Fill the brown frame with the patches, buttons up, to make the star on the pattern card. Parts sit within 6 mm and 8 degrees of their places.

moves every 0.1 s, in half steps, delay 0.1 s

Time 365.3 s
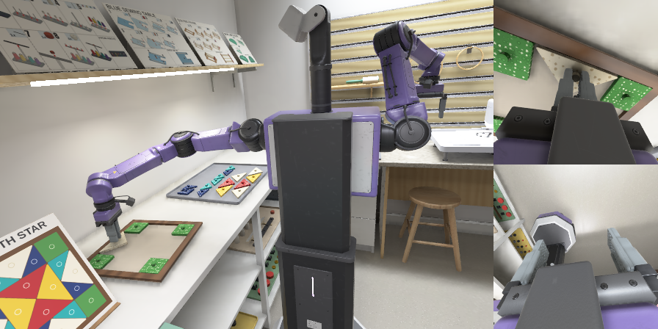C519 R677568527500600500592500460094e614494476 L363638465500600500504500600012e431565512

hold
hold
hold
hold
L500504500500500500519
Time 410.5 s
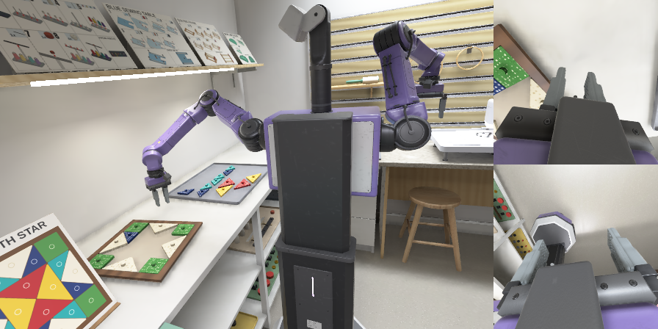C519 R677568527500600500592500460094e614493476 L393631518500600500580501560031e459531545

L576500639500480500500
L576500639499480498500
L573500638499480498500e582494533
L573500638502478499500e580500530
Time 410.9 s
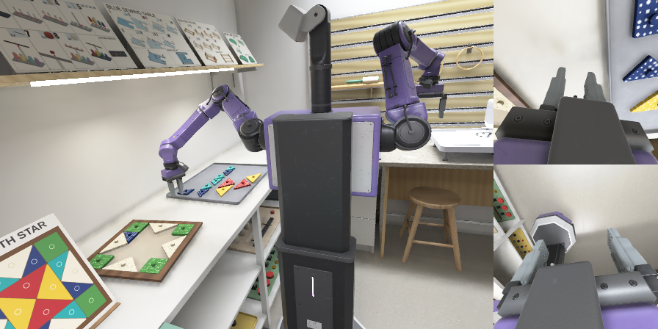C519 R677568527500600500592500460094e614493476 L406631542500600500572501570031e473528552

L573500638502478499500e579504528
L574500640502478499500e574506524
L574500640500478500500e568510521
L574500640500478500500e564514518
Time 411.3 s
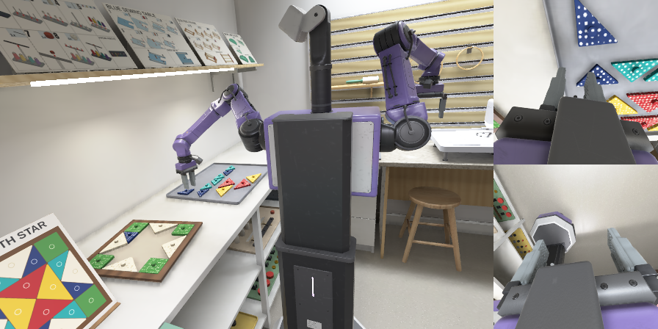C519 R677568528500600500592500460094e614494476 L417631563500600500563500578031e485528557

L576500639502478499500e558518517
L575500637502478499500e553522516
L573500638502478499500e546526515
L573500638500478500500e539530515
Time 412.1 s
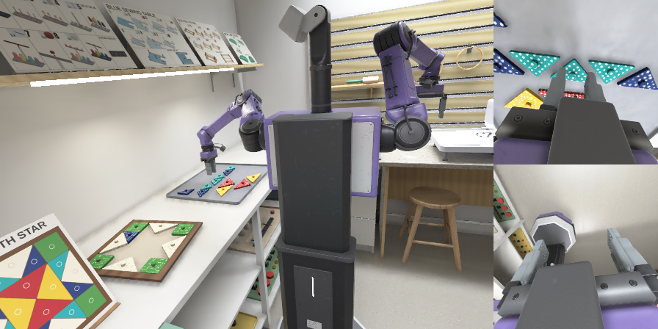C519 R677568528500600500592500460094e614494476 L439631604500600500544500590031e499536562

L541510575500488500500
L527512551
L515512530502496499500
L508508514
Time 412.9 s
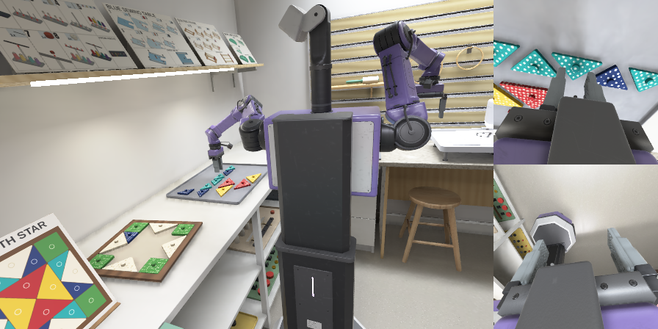C519 R677568527500600500592500460094e614493476 L446633617500600500538500593031e500542564

L498532501
L498542501
L498542501
L500532500
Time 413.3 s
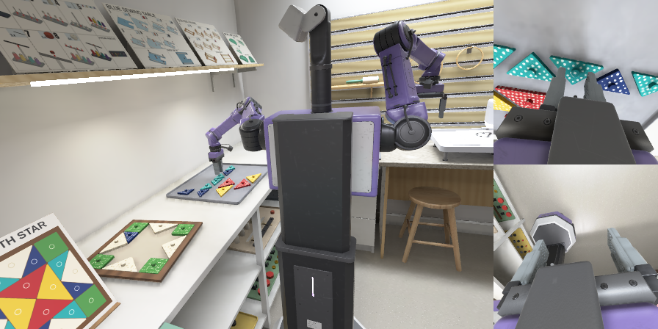C519 R677568527500600500592500460094e614493476 L446637617500600500538500593031e499544564

L500520500
hold
hold
L500502500
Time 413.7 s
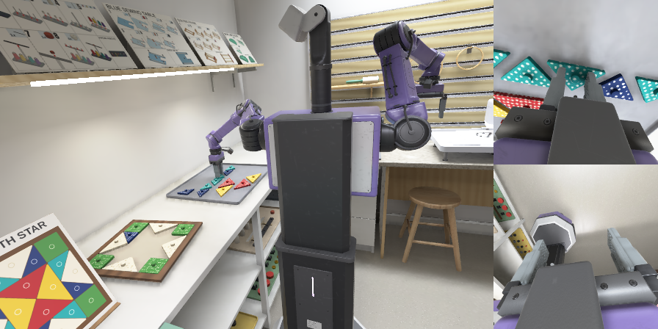C519 R677568527500600500592500460094e614493476 L446641617500600500538500593031e498547565

L500502500500500500468
hold
hold
hold
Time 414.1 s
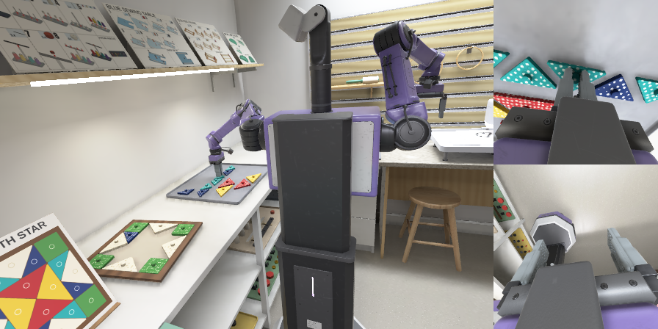C519 R677568527500600500592500460094e614493476 L446641617500600500538500593012e498547565

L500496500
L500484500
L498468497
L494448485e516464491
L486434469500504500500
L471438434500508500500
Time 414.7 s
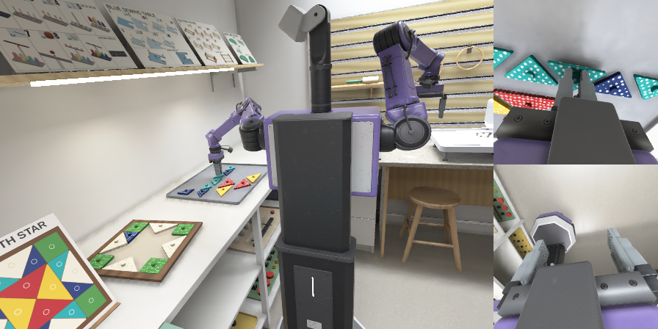C519 R677568528500600500592500460094e614493476 L445639617500600500538500593012e499544564

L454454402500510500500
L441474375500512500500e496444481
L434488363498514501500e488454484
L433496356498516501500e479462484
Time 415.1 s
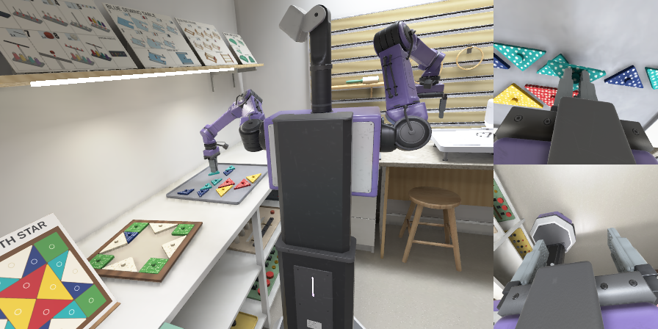C519 R677568527500600500592500460094e614494476 L440630605500600501542499591013e500535562

L432498355498516501500e470466485
L433498352498516501500e460470484
L433500354497514499500e453474483
L433500354497514499500e446480483
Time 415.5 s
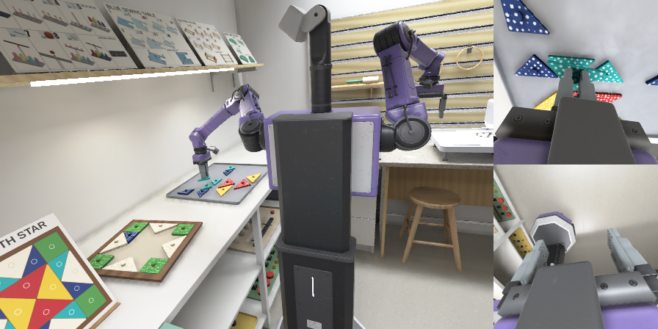C519 R677568528500600500592500460094e614494476 L431629586500600501548499587012e496529559

L432500355497516499500e441484481
L432500355500516500500e435488480
L432500355500516500500e430492478
L433500354500516500500e426496476
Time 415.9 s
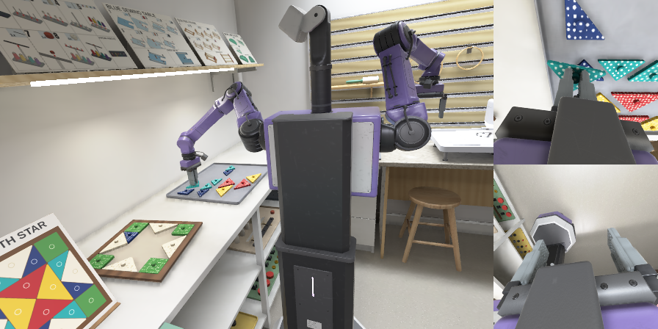C519 R677568528500600500592500460094e614494476 L419629562500600500556500583012e487526556

L433500354498514501500e422500474
L433500354498516501500e420504470
L432500355498514501500e415510466
L432500355498516501500e413516462
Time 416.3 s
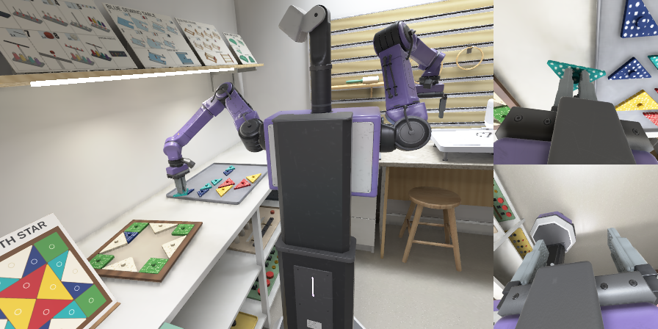C519 R677568527500600500592500460094e614494476 L409629540501600500563499578012e476526552

L432500355500516500500e411522459
L433500354500516500500
L433500354500516500500
L432500355499514503500
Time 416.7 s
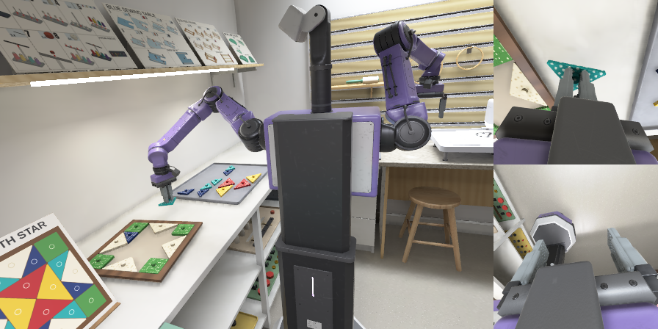C519 R677568527500600500592500460094e614494476 L398629518501600500569499572012e462528546

L432500355499514503500
L432500355499514503500
L432500355498516501500
L432500355498516501500
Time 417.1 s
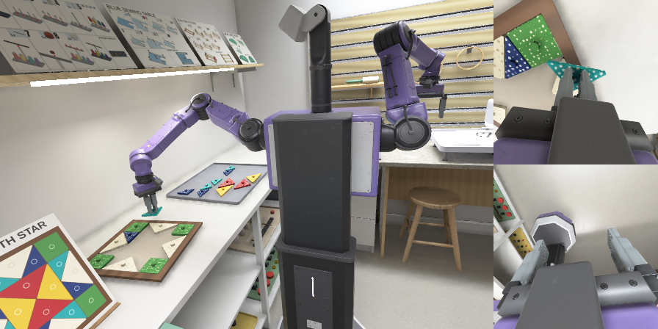C519 R677568527500600500592500460094e614493476 L388629496500600501574499567012e449534537

L432502355498516501500
L433502356498516501500e433612421
L434504358499516503500
L438508369499514503500
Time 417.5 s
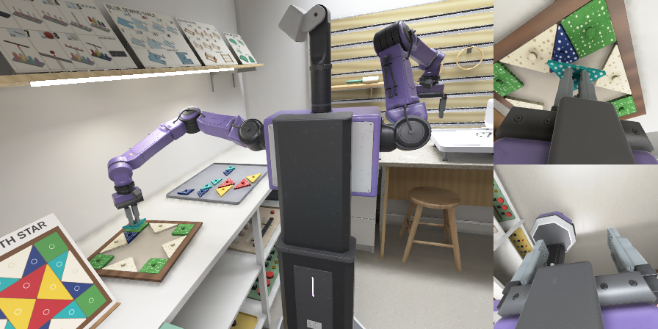C519 R677568527500600500592500460094e614494476 L379629477501600500579499562012e437546526

L445514386501512502500
L461522416501510502500e477576416
L475528445e488544440
L488524472
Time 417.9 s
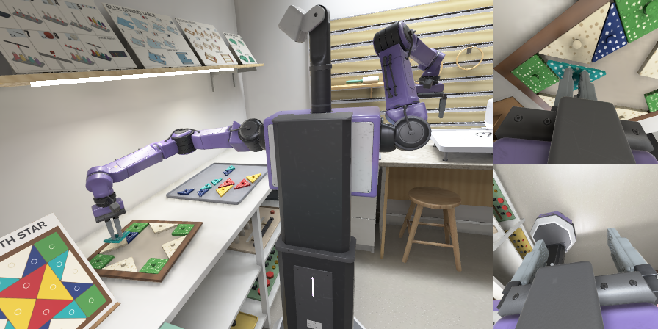C519 R677568527500600500592500460094e614494476 L370630458501600500583500556012e431564512

L493516488
L498508497
hold
L500502500
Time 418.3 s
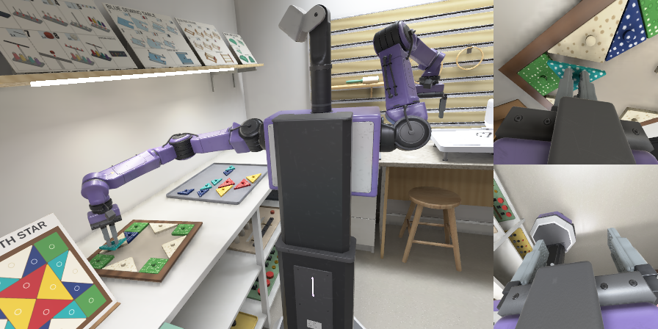C519 R677568527500600500592500460094e614494476 L367634453500600500584500554012e430566507

hold
hold
L501512502
L501522502
L500530500
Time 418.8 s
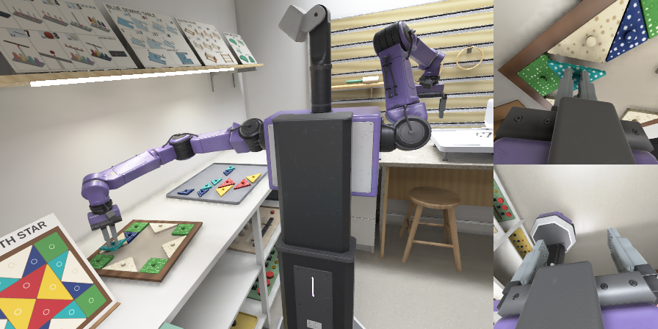C519 R677568527500600500592500460094e614494476 L367635453500600500584500554012e430567507

L498530501
L494524497
L489518497
L489512497
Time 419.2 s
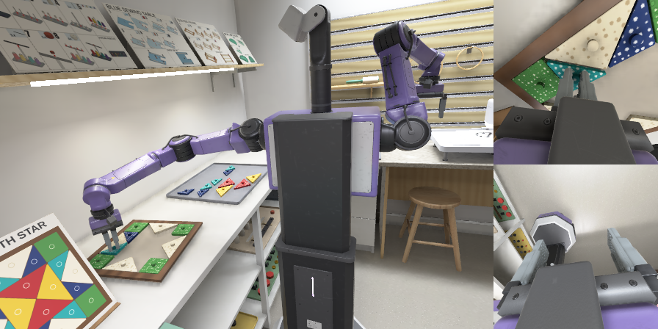C519 R677568527500600500592500460094e614494476 L367639453500600500584500554012e430568506

hold
hold
hold
hold
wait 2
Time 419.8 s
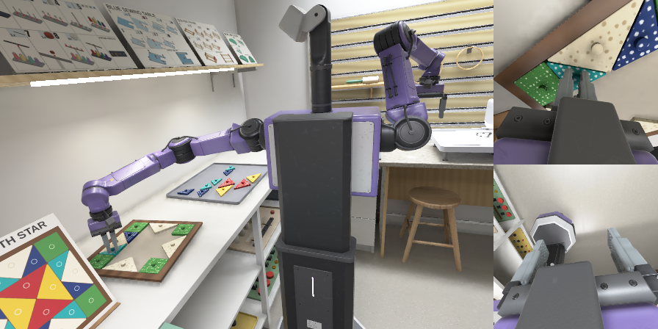C519 R677568527500600500592500460094e614494476 L366640453500600500584500554012e430569504

L498502501500500500519
hold
L500500500
hold
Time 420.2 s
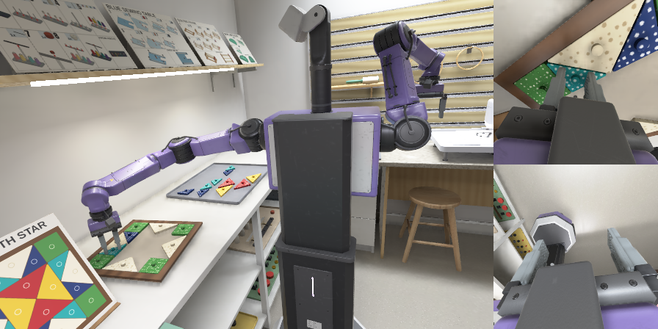C519 R677568527500600500592500460094e614494476 L366641453500600500584500554031e430569504

L502490499
L500476500
L504460511
L515448530
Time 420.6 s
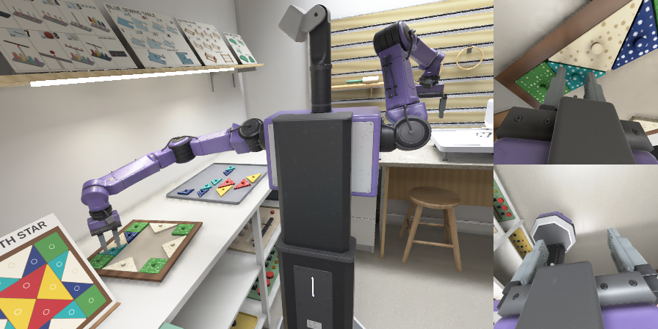C519 R677568527500600500592500460094e614494476 L366639453500600500584500554031e430569505

L532448563
L549458596
L564474622
L575488637
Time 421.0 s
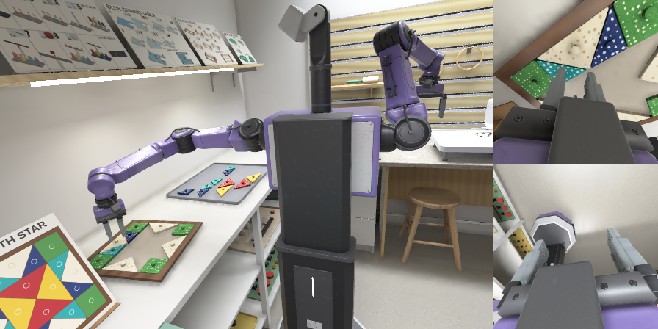C519 R677568527500600500592500460094e614494476 L370632462499600500584501554031e431562514

L578496642
L579498644
L579500644
L580500646
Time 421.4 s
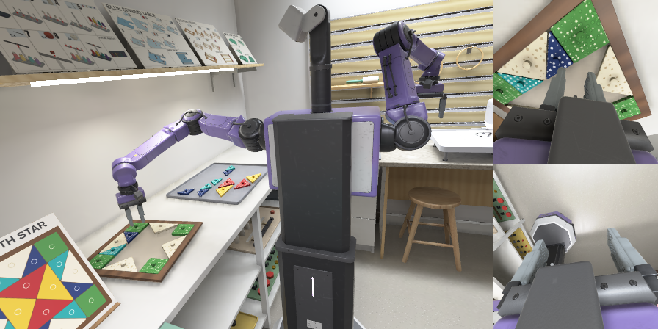C519 R677568527500600500592500460094e614494476 L381631483499600500584501554031e440547531

L580500646
L578500647
L577500645
L577500645
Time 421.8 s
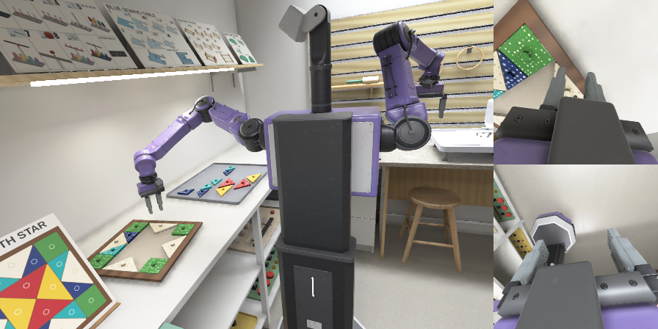C519 R677568528500600500592500460094e614494476 L393631505499600500584501554031e453537543

L576500643
L577500645
L577500645e597478539
L576500643e597484536
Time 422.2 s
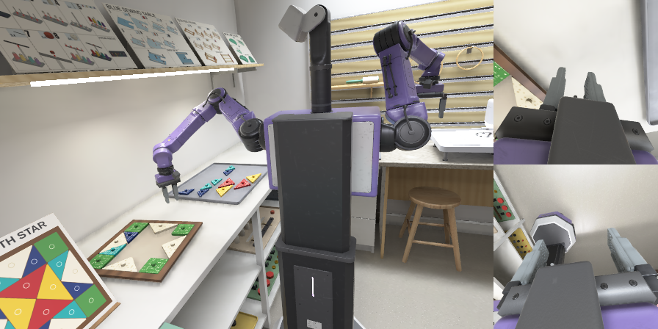C519 R677568527500600500592500460094e614494476 L404631526499600500584501554031e468530551

L578500642e594490531
L576500643e589494527
L576500643e584496521
L576500643e580500518
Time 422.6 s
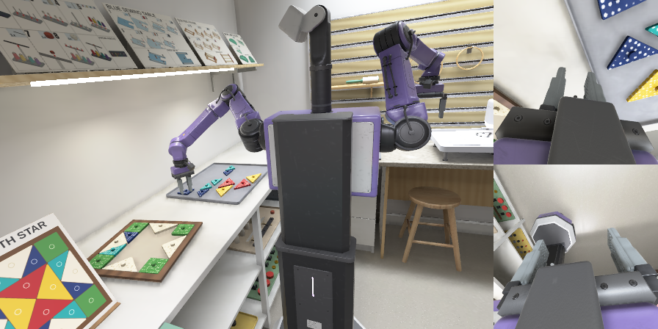C519 R677568528500600500592500460094e614494476 L415631548500600499584501554031e482528556

L576500643e574506515
L576500643e570510513
L576500643e563514512
L576500643e557518511
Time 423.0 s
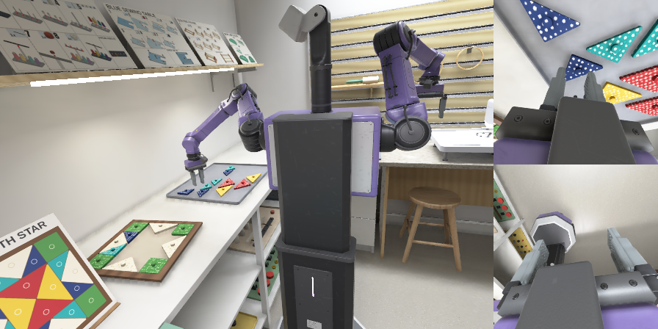C519 R677568527500600500592500460094e614494476 L427631569500600499584501554031e494529559

L573502638502502499500e545522511
L568504625e536524509
L556508604e524524509
L542512577e516520507
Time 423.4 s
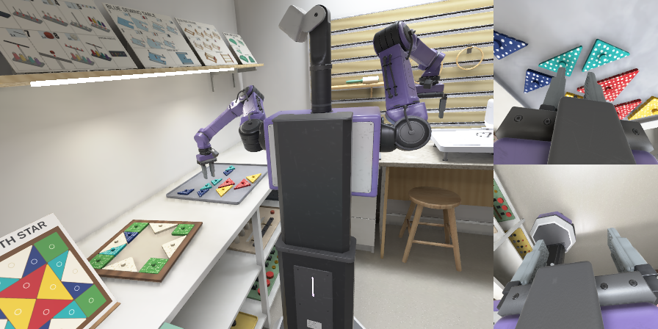C519 R677568528500600500592500460094e614494476 L437631590500600500584500554031e502532561

L527512551e508518507
L517512529
hold
hold
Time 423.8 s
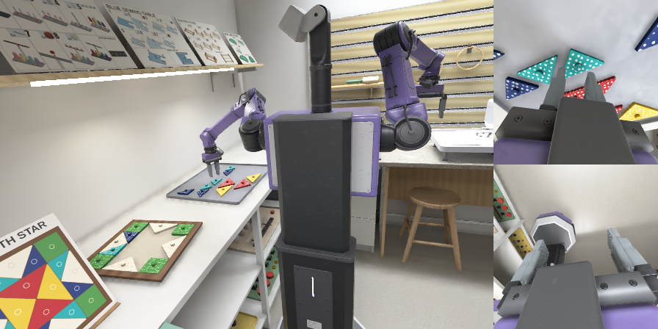C519 R677568528500600500592500460094e614494476 L442633598500600500585500553031e504535562

hold
hold
L499516503
L499532503
L499542503
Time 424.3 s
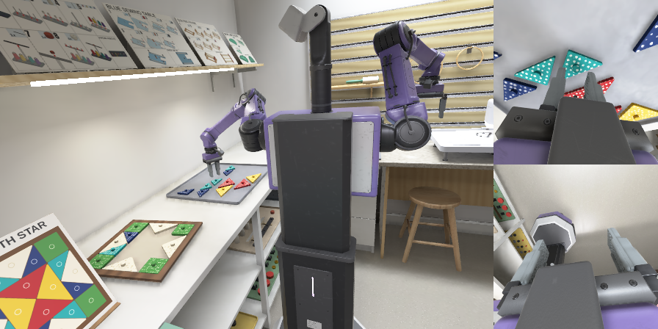C519 R677568527500600500592500460094e614494476 L442633598500600500585500553031e504535562

L501542502
L500532500
L500520500
L502510499
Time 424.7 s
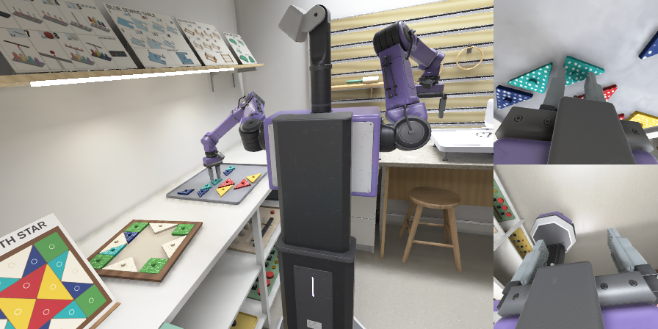C519 R677568528500600500592500460094e614494476 L442640599500600500584500553031e503539563

hold
hold
L500500500500500500468
hold
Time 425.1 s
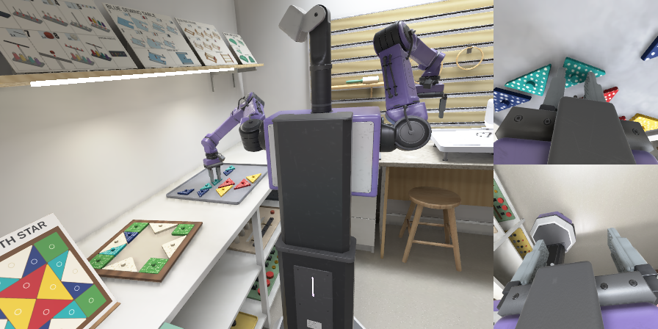C519 R677568527500600500592500460094e614494476 L442641599500600500585500553031e502540563

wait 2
L500498500
L500486500
L498468497
L495448487500496500500e511472491
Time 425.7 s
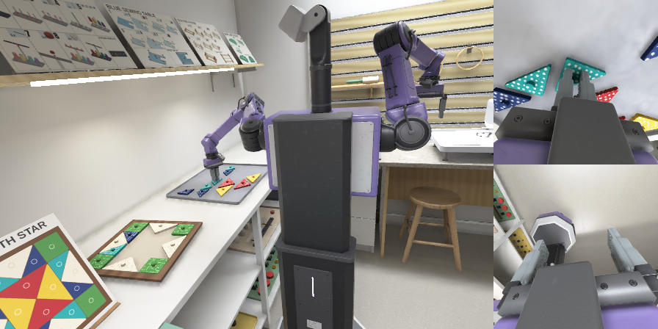C519 R677568528500600500592500460094e614494476 L442641599500600500585500553012e502539563

L487434470500492500500
L471440438500484500500
L455454406500476500500
L441474379500472500500e478464485
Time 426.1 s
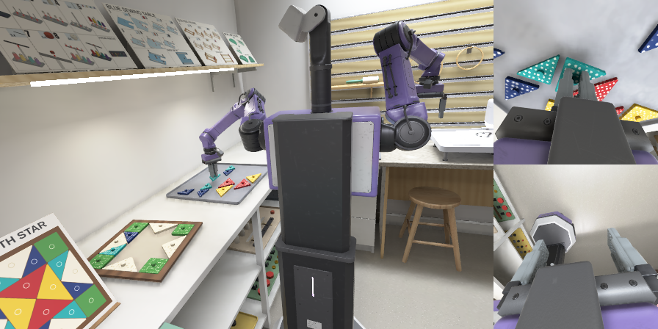C519 R677568528500600500592500460094e614494476 L441632596500600500583500556012e504534561

L436488366499468498500e468474489
L433496361497468499500e460482491
L433498361497468499500e451484491
L433500361498468501500e444488491
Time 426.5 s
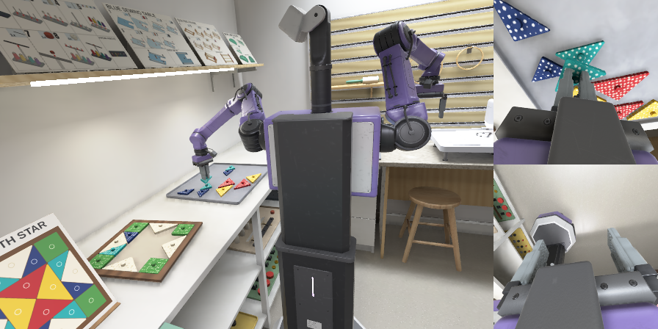C519 R677568527500600500592500460094e614494476 L433629580500600501575499567012e500529559

L435500360500468500500e438492490
L434500358500466500500
L434500358498466501500
L432500359498466501500e420504482
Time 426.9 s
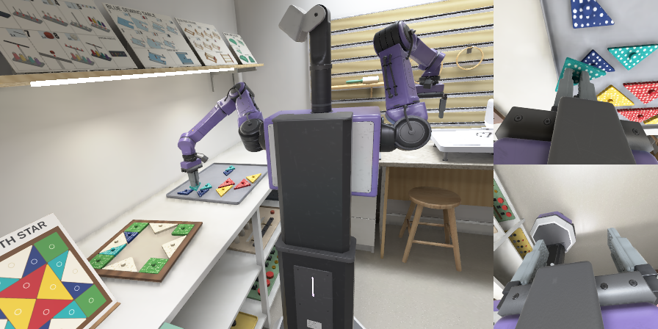C519 R677568527500600500592500460094e614494476 L422629559500600500562499578012e490527558

L432500359498468501500e416510479
L433500361500468500500e415514478
L435500360500468500500
L435500360500468500500
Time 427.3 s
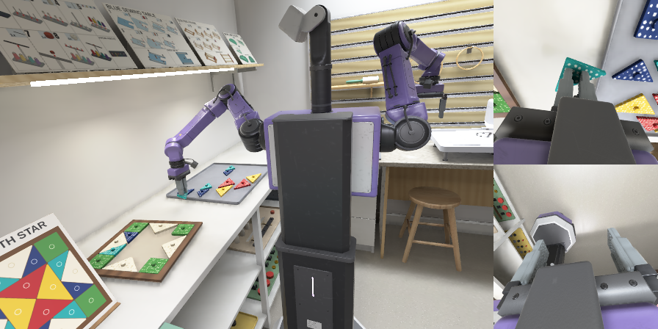C519 R677568527500600500592500460094e614494476 L411629535500600500546500589012e478528554

L432500359498466501500
L434500358498466501500
L433500361498466501500e409536451
L435500360498468501500e412542447
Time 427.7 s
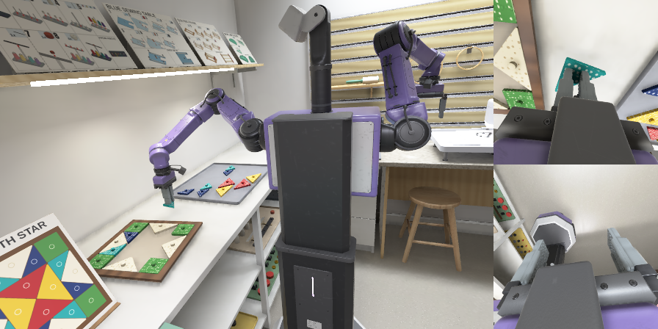C519 R677568527500600500592500460094e614494476 L401629514501600500530499595012e463531548

L434502363498468501500e413550442
L440508373499470503500
L449516388501474502500
L463524420501482502500
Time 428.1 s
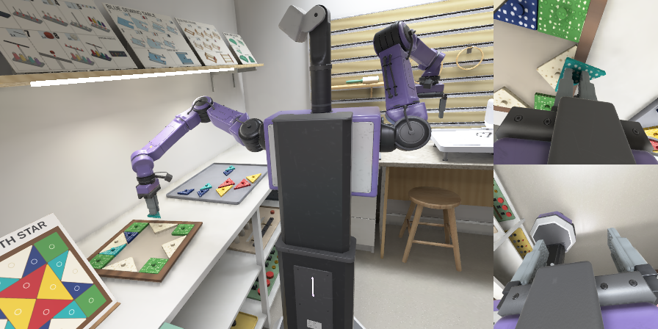C519 R677568527500600500592500460094e614494476 L392629496501600500516500599012e450537540

L477530449500488500500
L488526475498494501500
L494518490
L498510497
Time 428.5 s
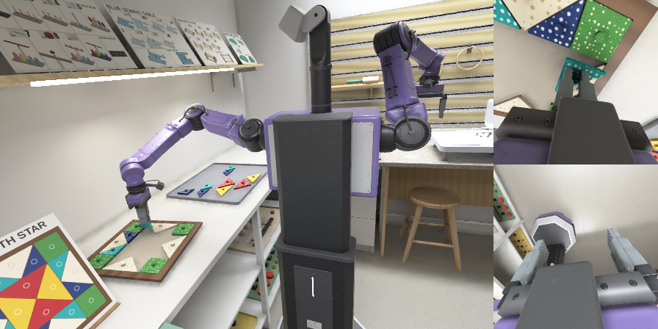C519 R677568527500600500592500460094e614494476 L386633484501600501506499600012e443543533

hold
hold
hold
hold
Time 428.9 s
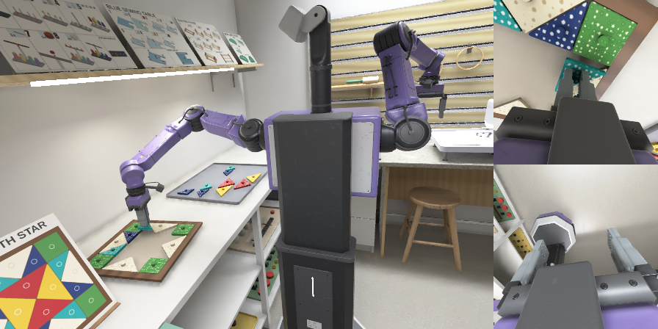C519 R677568527500600500592500460094e614494476 L386635483500600500505500600012e442544533

L502510499
L502520499500498500500
L502526499
L501528502
L498524508
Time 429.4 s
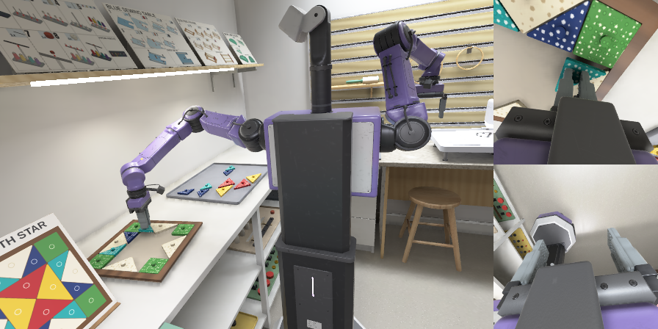C519 R677568527500600500592500460094e614494476 L386637483500600500504500600012e442544533

L499520514
L499512514
hold
hold
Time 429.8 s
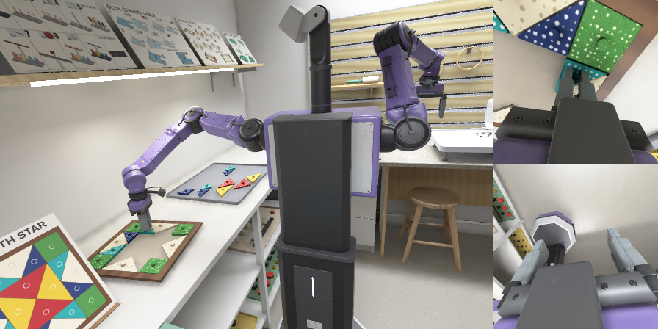C519 R677568527500600500592500460094e614494476 L386640484500600500504500600012e442545532

hold
hold
L500500500500500500519
hold
hold
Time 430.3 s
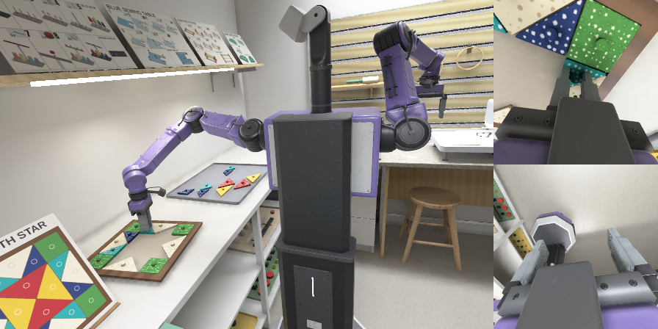C519 R677568527500600500592500460094e614494476 L386640485500600500504500600020e442545533

hold
L500492500
L500476500
L504460511
L516448532
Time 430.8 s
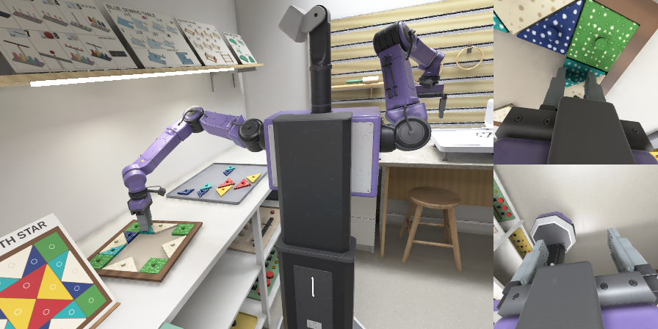C519 R677568527500600500592500460094e614494476 L386640485500600500504500600031e442545533

L533450562
L551460595
L563476621
L571488634e591450565
